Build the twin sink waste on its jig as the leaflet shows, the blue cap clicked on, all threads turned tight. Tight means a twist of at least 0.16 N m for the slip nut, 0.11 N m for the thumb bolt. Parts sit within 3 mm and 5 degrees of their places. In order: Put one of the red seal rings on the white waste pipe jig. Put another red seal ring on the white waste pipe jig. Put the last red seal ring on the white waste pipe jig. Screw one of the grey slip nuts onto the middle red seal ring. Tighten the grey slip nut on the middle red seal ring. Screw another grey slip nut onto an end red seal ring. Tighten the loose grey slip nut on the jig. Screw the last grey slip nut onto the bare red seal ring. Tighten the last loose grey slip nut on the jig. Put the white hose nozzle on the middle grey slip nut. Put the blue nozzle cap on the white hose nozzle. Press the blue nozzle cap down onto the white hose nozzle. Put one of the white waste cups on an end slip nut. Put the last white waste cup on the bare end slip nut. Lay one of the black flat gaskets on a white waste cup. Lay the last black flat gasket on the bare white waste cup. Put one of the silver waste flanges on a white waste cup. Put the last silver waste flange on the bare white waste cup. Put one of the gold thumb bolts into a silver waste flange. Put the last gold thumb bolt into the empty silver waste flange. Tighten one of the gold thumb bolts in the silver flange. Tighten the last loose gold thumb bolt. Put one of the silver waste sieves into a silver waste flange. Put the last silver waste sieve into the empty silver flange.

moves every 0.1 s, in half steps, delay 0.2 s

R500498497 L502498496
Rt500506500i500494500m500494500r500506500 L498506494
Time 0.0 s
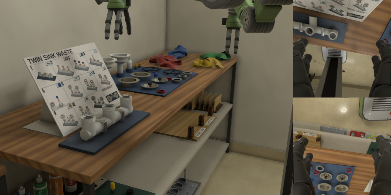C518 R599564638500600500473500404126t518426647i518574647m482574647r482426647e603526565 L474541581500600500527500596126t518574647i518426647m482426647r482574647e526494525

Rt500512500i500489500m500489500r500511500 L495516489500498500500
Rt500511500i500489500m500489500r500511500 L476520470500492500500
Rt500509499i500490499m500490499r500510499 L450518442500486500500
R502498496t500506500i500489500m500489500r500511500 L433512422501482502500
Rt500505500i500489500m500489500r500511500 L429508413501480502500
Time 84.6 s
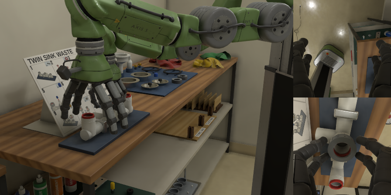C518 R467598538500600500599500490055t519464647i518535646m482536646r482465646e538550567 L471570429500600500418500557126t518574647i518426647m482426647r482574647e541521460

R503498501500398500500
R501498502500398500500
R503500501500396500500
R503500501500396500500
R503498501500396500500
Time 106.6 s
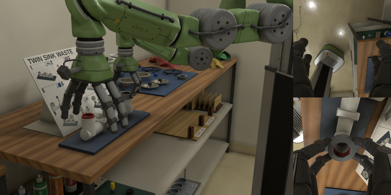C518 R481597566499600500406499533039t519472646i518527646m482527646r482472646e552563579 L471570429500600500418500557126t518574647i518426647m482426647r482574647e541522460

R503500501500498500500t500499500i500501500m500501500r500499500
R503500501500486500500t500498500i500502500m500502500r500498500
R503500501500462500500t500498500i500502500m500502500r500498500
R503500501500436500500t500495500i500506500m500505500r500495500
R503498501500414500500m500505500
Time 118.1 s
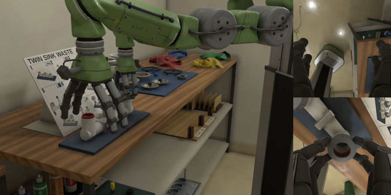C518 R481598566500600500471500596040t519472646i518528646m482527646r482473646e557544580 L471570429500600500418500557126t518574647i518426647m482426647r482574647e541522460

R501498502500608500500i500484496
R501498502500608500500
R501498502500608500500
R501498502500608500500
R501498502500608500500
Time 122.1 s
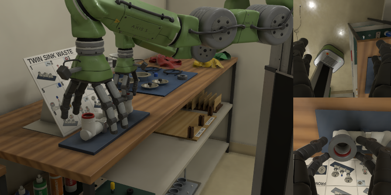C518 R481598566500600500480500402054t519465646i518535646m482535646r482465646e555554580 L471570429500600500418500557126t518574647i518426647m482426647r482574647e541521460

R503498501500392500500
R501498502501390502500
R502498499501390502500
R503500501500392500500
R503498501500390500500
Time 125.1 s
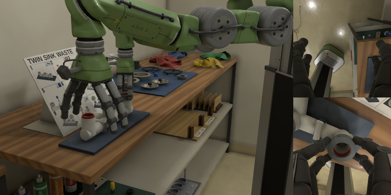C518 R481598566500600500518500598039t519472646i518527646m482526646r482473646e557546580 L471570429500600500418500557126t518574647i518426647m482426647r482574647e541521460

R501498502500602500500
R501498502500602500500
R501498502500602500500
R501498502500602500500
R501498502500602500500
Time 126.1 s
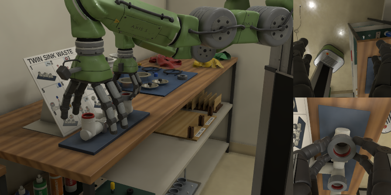C518 R481598566500600500587500450039t519472646i518527646m482527646r482473646e555556580 L471570429500600500418500557126t518574647i518426647m482426647r482574647e541521460

R503496501500604500500
R503496503500604500500e493504498
R503496503500602500500
R503496501500602500500e494498500
R503496501500602500500e496494499 Le496504499
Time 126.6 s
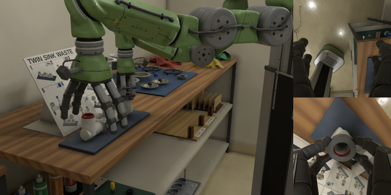C518 R481598566500600500509500400039t519473646i518527646m482527646r482473646e554559580 L471570429500600500418500557126t518574647i518426647m482426647r482574647e541521460

R503496501500602500500
R503496501500600500500e496498499 Le496502499
R503496501500586500500
R503496501500570500500
R503496501500558500500
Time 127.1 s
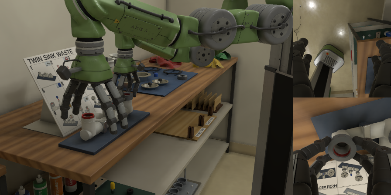C518 R481598566500600500428500431039t519472646i518527646m482527646r482473646e554559580 L471570429500600500418500557126t518574647i518426647m482426647r482574647e541522460

R506496498498550501500m500488496r500512496
R504498499500542500500
R503498501500534500500m500484496r500514496
R503498501500522500500
R501498504500512500500
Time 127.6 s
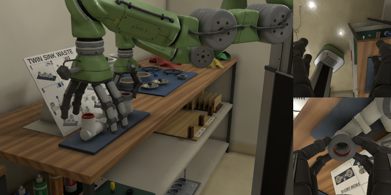C518 R481598566500600500407500464037t519473646i518526646m482528646r482472646e553561579 L471570429500600500418500557126t518574647i518426647m482426647r482574647e541522460

Rt499507498i500486496m500483495r500517495
hold
Rt500506499i500490498m500486497r500513497
Rt500502499i500497499m500495499r500504499
Rt501500500i500501500m500501500r500499500
Rt500499500i500501500m500501500r500499500
Rt500498500i500501500m500501500r500499500
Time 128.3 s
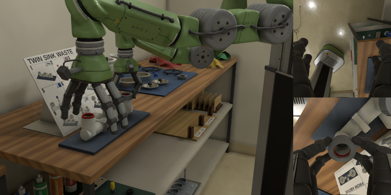C518 R481598565500600500405500468038t519473646i518527646m482530647r482470647e553561579 L471570429500600500418500557126t518574647i518426647m482426647r482574647e541522460

Rt500498500i500501500m500502500r500498500
Rt500494500i500506500m500505500r500494500
Rt499493500i500507500r500495500
R503498501t499494501i500507500
Rt499498501i500503500
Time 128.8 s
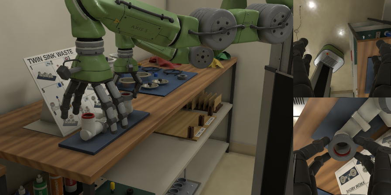C518 R481598566500600500405500469050t519467646i518533646m482534647r482466647e553561579 L471570429500600500418500557126t518574647i518426647m482426647r482574647e541522460

R503496501
R504484505
R502470514t500499500i500501500m500501500r500499500
R506462544500502500500
R512460576
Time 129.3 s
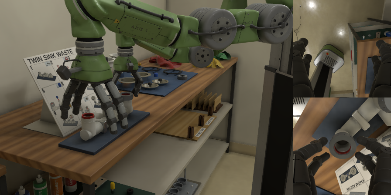C518 R481595567500600500405500469055t518465647i518536646m482536647r482465647e553559580 L471570429500600500418500557126t518574647i518426647m482426647r482574647e541522460

R521472596500504500500
R525486603
R530498604502504499500
R532504603502504499500
R536510602
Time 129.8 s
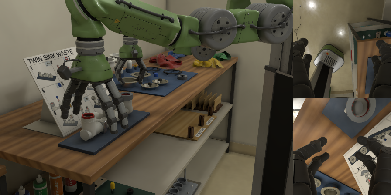C518 R487589592499600500404499472057t518464647i518537646m482536647r482464647e559554586 L471570429500600500418500557126t518574647i518426647m482426647r482574647e541522460

R538512603502504499500
R541512600
R543512599502502499500
R545512599502502499500
R547512598502504499500
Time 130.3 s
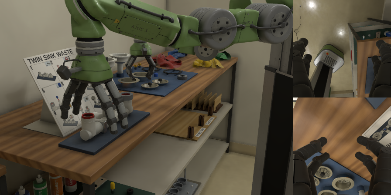C518 R496592617500600500403499475057t518464647i518537646m482536647r482464647e564555590 L471570429500600500418500557126t518574647i518426647m482426647r482574647e541522460

R548512596
R548512596502502499500
R548512596502504499500
R550514595
R553512596502502499500
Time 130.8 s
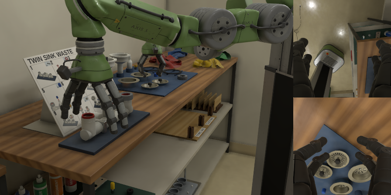C518 R510596645500600499402499478057t518464647i518537646m482536647r482464647e566557598 L471570429500600500418500557126t518574647i518426647m482426647r482574647e541522460

R554512594
R554512594502502499500
R554512594
R555510591502502499500
R555510591502504499500
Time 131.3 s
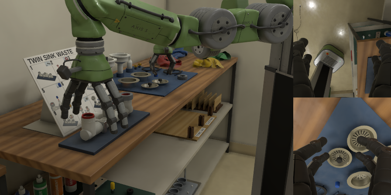C518 R523599669500600499402500479057t518464647i518537646m482536647r482464647e565556606 L471570430500600500418500557126t518574647i518426647m482426647r482574647e541522460

R555512591
R557512591
R557512591503502501500
R557512591
R556514587
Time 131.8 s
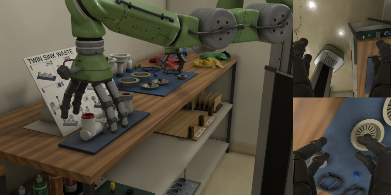C518 R540603696500600499402499482057t518464647i518537646m482536647r482464647e566553625 L471570430500600500418500557126t518574647i518426647m482426647r482574647e541522460

R552516580
R539514561
R525508538
R512502517
Re497456505
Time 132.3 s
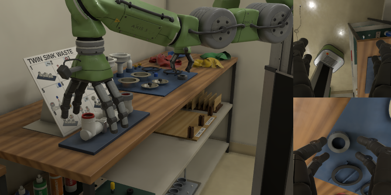C518 R551607715499600499402499482057t518464647i518537646m482536647r482464647e569548640 L471570430500600500418500557126t518574647i518426647m482426647r482574647e541522460

Re496458501
hold
hold
Re497456503
hold
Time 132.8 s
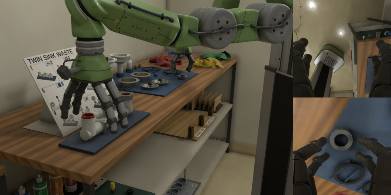C518 R552607715500600500402500482057t518464647i518537646m482536647r482464647e569548640 L471570430500600500418500557126t518574647i518426647m482426647r482574647e541522460

R501498497
hold
hold
Re497456503
Re497456503
hold
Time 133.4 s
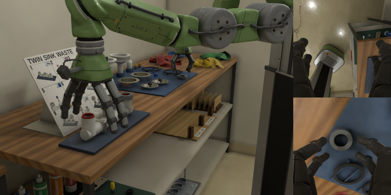C518 R552607715500600500402500482057t518464647i518537646m482536647r482464647e569548640 L471570430500600500418500557126t518574647i518426647m482426647r482574647e541522460

hold
R503506497
R505516496
R505530496
R505536496t500503500i500497500m500497500r500503500
R505532496t500508500i500492500m500492500r500505500
R504520499t500505500i500490500m500495500
R502508499t500505500i500495500m500495500r500505500
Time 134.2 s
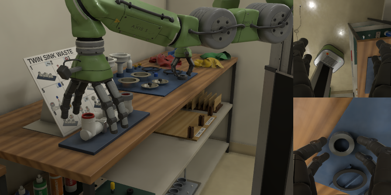C518 R552614714500600500402500482054t518465647i518535646m482535647r482465647e569550639 L471570430500600500418500557126t518574647i518426647m482426647r482574647e541522460

Rt500505500i500495500m500495500r500505500
Ri500500501r500505500
Rt500503499i500495499m500495499r500504499
Rt500506498i500488497m500488497r500510498
Rt500511496i500481494m500482494r500516495
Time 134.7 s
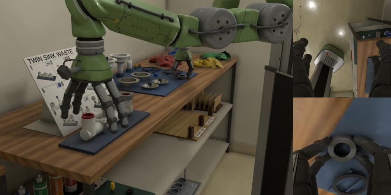C518 R552616715500600500402500482041t518472647i518529647m482530647r482470647e569550639 L471570430500600500418500557126t518574647i518426647m482426647r482574647e541522460

Rr500517495
Ri500484496m500484496
R501496497i500485496
R497486490
R489474480
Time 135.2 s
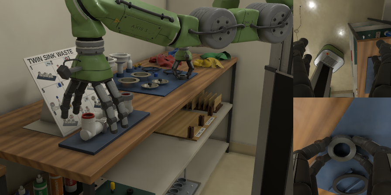C518 R552616715500600500402500482038t518473646i518526646m482528646r482471646e569551639 L471570430500600500418500557126t518574647i518426647m482426647r482574647e541522460

R475464456500492500500
R459460433499482498500
R454460423499474498500
R454462423498466501500
R455468426498462501500
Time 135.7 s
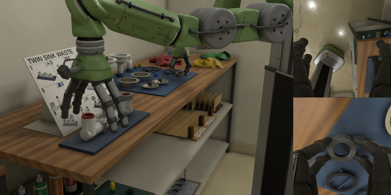C518 R545609704500600501404500473038t518473646i518527646m482528646r482471646e567554628 L471570430500600500418500557126t518574647i518426647m482426647r482574647e541522460

R455476428498462501500
R457482428498462501500
R459484427498462501500
R459484427498462501500
R459486427498462501500
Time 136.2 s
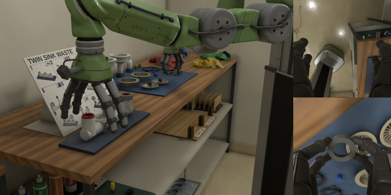C518 R533602684500600501418500442038t518473646i518527646m482528646r482471646e566555615 L471570430500600500418500557126t518574647i518426647m482426647r482574647e541522460

R459488427497462499500
R460488429498462501500
R462490428498462501500
R462490428500462500500
R464488428500464500500
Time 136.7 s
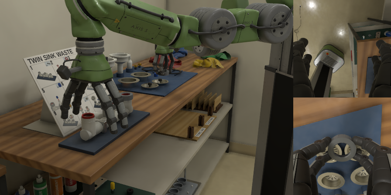C518 R522599667500600500441500419038t518473646i518527646m482528646r482471646e566555606 L471570430500600500418500557126t518574647i518426647m482426647r482574647e541522460

R464488428498464501500
R464488428498462501500
R464488428498462501500
R464490428498464501500
R464490428498464501500
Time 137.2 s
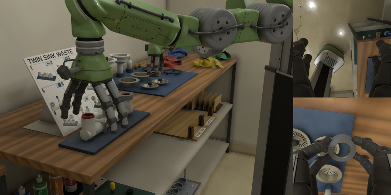C518 R510595645500600501476501403038t518473646i518527646m482528646r482471646e567554596 L471570429500600500418500557126t518574647i518426647m482426647r482574647e541522460

R466488427498462501500
R467488426498462501500
R466488427498464501500
R466488427500464500500
R467488426500462500500
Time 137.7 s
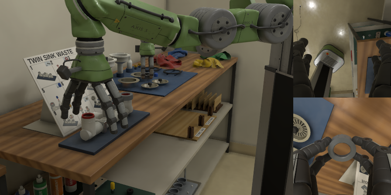C518 R500593625500600500511500401038t518473646i518527646m482528646r482471646e566552592 L471570429500600500418500557126t518574647i518426647m482426647r482574647e541522460

R467490426498462501500
R467488426499464503500
R469488426498464501500e484484489 Le497500499
R469488426498462501500
R467488426498462501500
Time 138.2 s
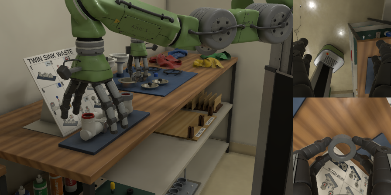C518 R490590605500600501544501410038t518473646i518527646m482528646r482471646e562549588 L471570429500600500418500557126t518574647i518426647m482426647r482574647e541522460

R469490426498464501500
R471490425499464503500
R471492425498462501500
R471494425498462501500
R471494425499464503500
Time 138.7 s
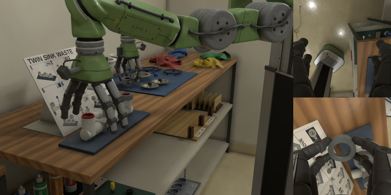C518 R481588585500600501573500431038t518473646i518527646m482528646r482471646e555545584 L471570429500600500418500557126t518574647i518426647m482426647r482574647e541522460

R471496425499464503500
R473496425500464500500
R474496427500462500500
R473496425498462501500
R473498425498464501500
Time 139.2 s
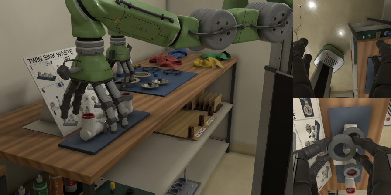C518 R473587564501600501592500461038t518473646i518527646m482528646r482471646e545543577 L471570429500600500418500557126t518574647i518426647m482426647r482574647e541522460

R475498424499464503500
R475498424499462503500
R474498420498462501500
R473500418498464501500
R472500414499464503500
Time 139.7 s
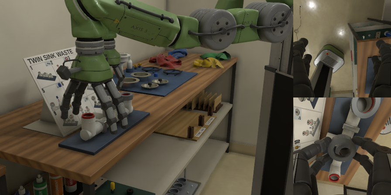C518 R465587543501600501600499495038t518473646i518527646m482528646r482471646e535538567 L471570429500600500418500557126t518574647i518426647m482426647r482574647e541522460

R473502410499466503500
R471504406498476501500
R472508408498488501500
R479506431497496503500
R488502458
